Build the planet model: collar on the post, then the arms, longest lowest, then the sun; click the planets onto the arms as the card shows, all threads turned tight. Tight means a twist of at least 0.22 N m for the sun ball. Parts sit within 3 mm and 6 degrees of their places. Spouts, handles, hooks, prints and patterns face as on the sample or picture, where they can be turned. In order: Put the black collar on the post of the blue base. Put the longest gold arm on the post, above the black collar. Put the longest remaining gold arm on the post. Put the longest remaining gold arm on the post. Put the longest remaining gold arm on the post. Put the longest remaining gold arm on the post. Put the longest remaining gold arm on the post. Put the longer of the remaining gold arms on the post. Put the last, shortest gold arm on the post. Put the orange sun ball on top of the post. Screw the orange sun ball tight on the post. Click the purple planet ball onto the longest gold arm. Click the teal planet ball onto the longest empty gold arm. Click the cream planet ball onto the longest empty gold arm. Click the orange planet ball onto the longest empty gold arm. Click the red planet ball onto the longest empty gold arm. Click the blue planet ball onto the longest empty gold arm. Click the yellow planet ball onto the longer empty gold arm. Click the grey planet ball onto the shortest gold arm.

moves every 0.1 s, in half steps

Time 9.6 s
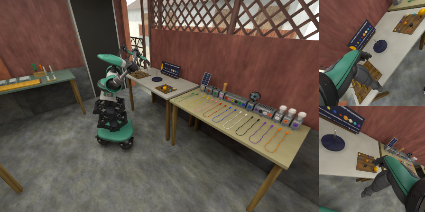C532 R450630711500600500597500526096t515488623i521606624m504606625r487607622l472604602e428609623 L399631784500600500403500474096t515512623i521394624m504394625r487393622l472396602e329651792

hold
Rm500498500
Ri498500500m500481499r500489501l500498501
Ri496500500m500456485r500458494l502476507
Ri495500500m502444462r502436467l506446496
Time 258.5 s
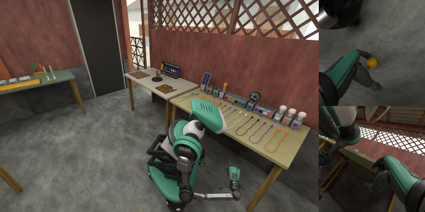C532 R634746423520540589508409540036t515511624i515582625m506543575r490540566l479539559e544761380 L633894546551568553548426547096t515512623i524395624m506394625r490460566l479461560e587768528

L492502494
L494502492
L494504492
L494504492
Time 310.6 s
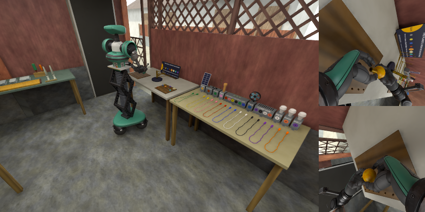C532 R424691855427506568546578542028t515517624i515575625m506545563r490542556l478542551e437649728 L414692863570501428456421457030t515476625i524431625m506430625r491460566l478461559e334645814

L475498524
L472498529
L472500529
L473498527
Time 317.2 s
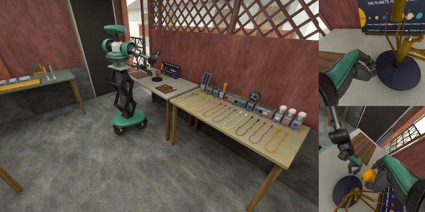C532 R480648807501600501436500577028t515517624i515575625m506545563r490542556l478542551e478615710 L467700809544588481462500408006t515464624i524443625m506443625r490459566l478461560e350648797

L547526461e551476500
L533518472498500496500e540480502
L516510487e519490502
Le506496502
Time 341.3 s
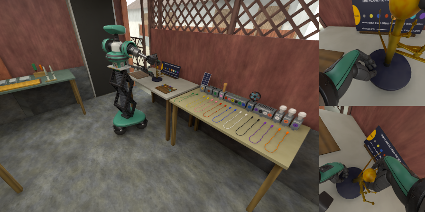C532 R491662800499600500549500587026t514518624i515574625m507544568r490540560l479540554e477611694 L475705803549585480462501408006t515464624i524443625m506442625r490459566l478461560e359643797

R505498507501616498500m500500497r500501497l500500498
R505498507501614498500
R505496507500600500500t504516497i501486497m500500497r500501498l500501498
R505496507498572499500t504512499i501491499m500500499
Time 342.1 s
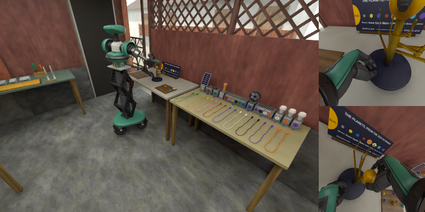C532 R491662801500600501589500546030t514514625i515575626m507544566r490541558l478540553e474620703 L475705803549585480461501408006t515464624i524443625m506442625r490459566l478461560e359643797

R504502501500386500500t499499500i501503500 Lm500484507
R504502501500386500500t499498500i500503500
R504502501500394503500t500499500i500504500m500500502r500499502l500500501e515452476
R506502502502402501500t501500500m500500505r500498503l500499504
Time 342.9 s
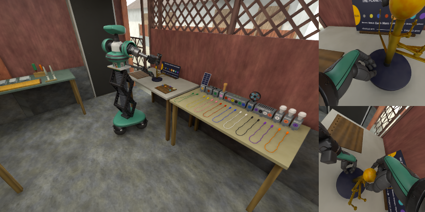C532 R491662801500600501466499594034t514513625i516580626m507543573r490539563l479539558e479610699 L475705803549585480462501408006t515464624i524443625m506443625r490459566l478461560e359643797

R503500503502426501500t500502500i499499500l500500502
R504500501502452501500t501506499i500495499l500500499
Rt500499500i500501500l500500501
Ri500501500
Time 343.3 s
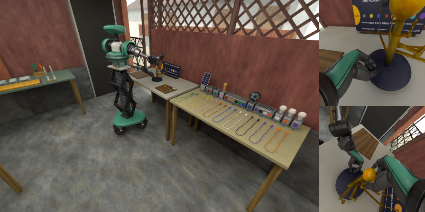C532 R491661801499600502435498576029t515517624i515577625m507543574r490540566l479539559e479612707 L475705803549585480461501408006t515464624i524443625m506443625r490459566l478461560e359643797

R503502503t500497500
R503502503497504500500t500502500i500497500
R503502503497516500500t500509500i500491500l500500499
R503502503498534499500t500503500i500497500
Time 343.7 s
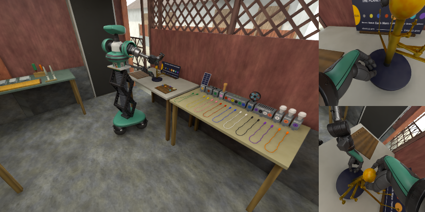C532 R491661801499600501438499579029t515517625i515577626m507543574r490540566l479539560e479612706 L475705803549585480461501408006t515464624i524443625m506442625r490459566l478461560e359643797

R504502501498564499500t501507499i501493499m500500499r500501499l500500498
R504502501500588500500t502513498i502488498m500500497r500500497l501500497
R502502501502598501500t502515497i501487497
R500500503502596501500t502516497i501485497m500500497r500500497l501501497
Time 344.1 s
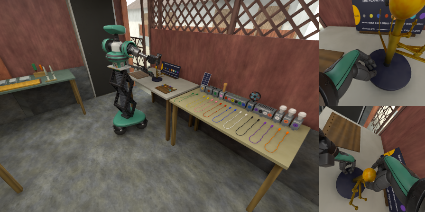C532 R491661801500600500488500599026t514518624i516575625m507543571r490540564l479539557e479608696 L475705803549585480461501408006t515464624i524443625m506442625r490459566l478461560e359643797

R500500503500596500500m500500497r500500497
R502500504500598500500t504516498m500500497r500500497l500500498
R501498506501602498500m500500497r500500497l500500498
R502498507501608498500
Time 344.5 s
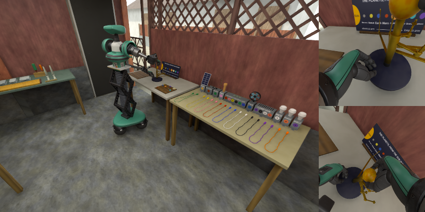C532 R491662800499600500554501584026t513518624i515575625m507544568r491540560l479540554e478610694 L475705803549585480461501408006t515464624i524443625m506442625r490459566l478461560e359643797

R505498507501614498500t504516497m500500497r500501497l500501498
R505498507500616500500 Lm500484507
R504496508498606499500t504512498i501490498
R504496508500544497500t501505500i500497500m500500501r500500501
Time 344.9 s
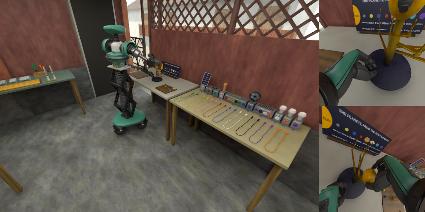C532 R491662800498600501597501522027t513517624i515574625m507544565r491541558l479541553e473622709 L475705803549585480462501408006t515464624i524443625m506442625r490459566l478461560e359643797

R504498508500470497500t501500500i500501500m500500502l500499501
R505498507500416500500t502499500i501501500
R504502501497394500500t501499500i501502500r500499501e523440424
R504502498500386500500t499499500i500503500
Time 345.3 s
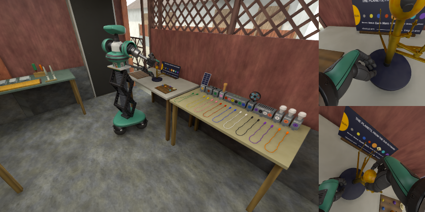C532 R491662801499600500580500561031t514514625i515576625m507544567r491540559l478540553e476616700 L475705803549585480461501408006t515464624i524443625m506443626r490459566l478461560e359643797

R503504500499386502500t499498500i500504500
R504504501500394503500t500497500
R506502502502402501500t501499500m500500504r500500502l500500503
R507502501502404501500m500500505
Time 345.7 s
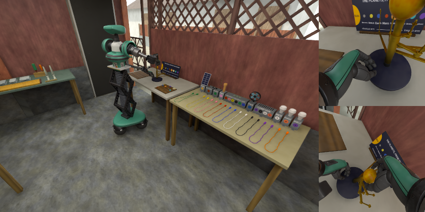C532 R491662801500600499517501599035t514512625i515580625m507543568r491540560l478540554e478608693 L475705803549585480461501408006t515464624i524443625m506443625r490459566l478461560e359643797

R506502502502404501500t501501500m500500506r499501504l500500503
R505502504502406504500t501503500i500498500m499500504r499501505l501500504
R503502503500414503500t501508500i500492500 Lm501484506
R503502503502426501500t501512500i500488500m500500501r500500503
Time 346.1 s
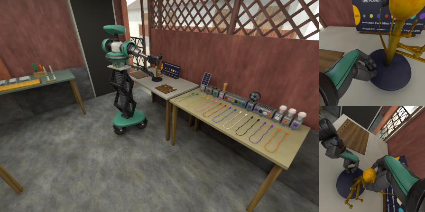C532 R491661801500600500454499589031t515515625i515577625m506543574r490540565l479539559e479610702 L475705803549585480462501408006t515464624i524443625m506443625r490459566l478461560e359643797

R503502503500476500500t500501500i500499500
R504502501500534500500t500504499i501496499m500500499r500500499l500500499e503486471
R504502501500574500500t500510498i501491498m500500497r500500497l500500497
R503502500500588500500t501514498i501487498
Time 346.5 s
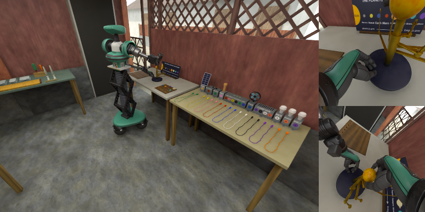C532 R491662801500600500464500593027t514517624i515575625m506543573r490540565l479539558e479609700 L475705803549585480461501408006t515464624i524443625m507443625r490459566l478461560e359644797

R502500501500594500500m500500497r500500497 Lm500483506
R503500503500594500500t502515497i501485497m500500497r500500497l501501498
R502500504500594500500m500500497l501501498
R502500504500600500500t503515497m500500497r500500497l501501498 Lm500483507
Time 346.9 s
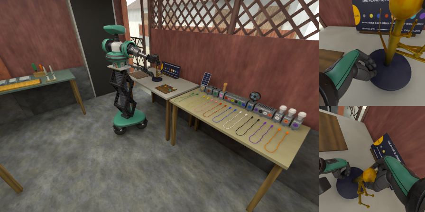C532 R491662801499600500528500596026t513518624i515575625m506543569r490540561l479540555e479607693 L475705803549585480461501408006t515464624i524443625m506442625r490459566l478461560e359644797

R503498505501608498500m500500497r500500497l500500498
R503498505500614497500
R505496507500616497500i502486498m500500497r500501497l500500498
R505496507498604499500
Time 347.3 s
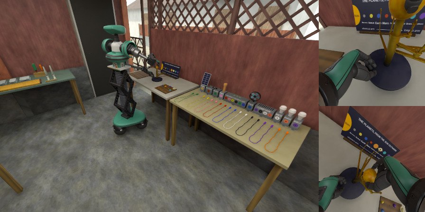C532 R491662800499600501588501548026t513517624i515574625m506543566r490540558l479540553e476616702 L475705803549585480462501408006t515464624i524443625m506442625r490459566l478461560e359644797

R505496507498586499500t504513498i502489498
R503496505498532499500t502506499i500496499m500500501r500500501
R503496505500470500500t501500500i500501500r500499501l500500501 Lm500484507
R505498504500422500500t501499500i500501500
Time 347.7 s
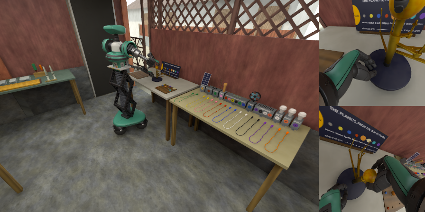C532 R491662801499600501597500525028t513516624i515574625m506543565r490541558l479541553e475620708 L475705803549585480461501408006t515464624i524443625m506442625r490459566l478461560e359644797

R503500503500396500500t500499500i500502500
R504502501499386502500t499499500i500502500
R504502501499386502500t499498500i500503500
R504504501499392502500e514448467
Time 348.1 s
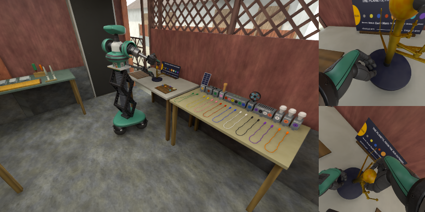C532 R491662801499600500553501585032t513514624i515577625m506543566r490540558l478541553e478610695 L475705803549585480462501408006t515464624i524443625m506442626r490459566l478461560e359644797

R504504501502400501500 Lm500484506
R507502501502404501500i500501500m500500503r500500502l500500502
R506504499500406503500t501500500i500501500m500500506r500500504l500499504
R506502502500406503500t502502500i501500500m500500508r500500507l501499506
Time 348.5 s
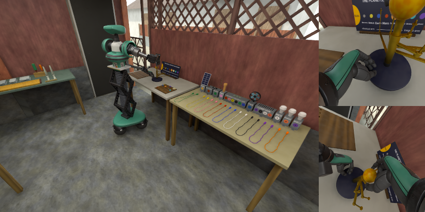C532 R491662800500600499487501599034t513512624i515579625m506543568r490540560l478540555e480606696 L475705803549585480461501408006t515464624i524443625m506443626r490459566l478461560e359643797

R505500504502410504500i500499500r499501505
R503502503502418501500t501502500i500499500l501499502
R503502503502444501500r500500502l500500501
hold
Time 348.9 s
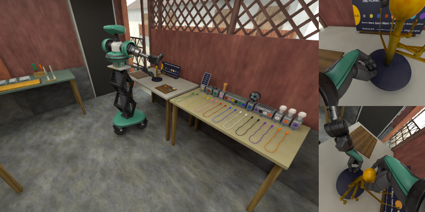C532 R491661801499600501437499578032t515514624i515578625m506543574r490541565l479539559e480610706 L475705803549585480461501408006t515464624i524443625m506443625r490459566l478461560e359643797

R504502501500494500500
Lm500483506
hold
R503502503
hold
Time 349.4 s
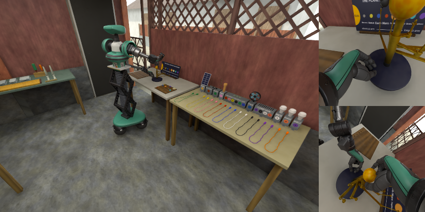C532 R491661801500600501435499576032t515514624i515578625m506543574r490540566l479539560e480610707 L475705803549585480461501408006t515464624i524443625m506442625r490459566l478461560e359643797

Rt500501500i500499500
R504502501499512502500t500507500i500493500
R504502501499528502500t500511500i500489500
R504502501500554500500t500503500i500496500r500500499l500500499
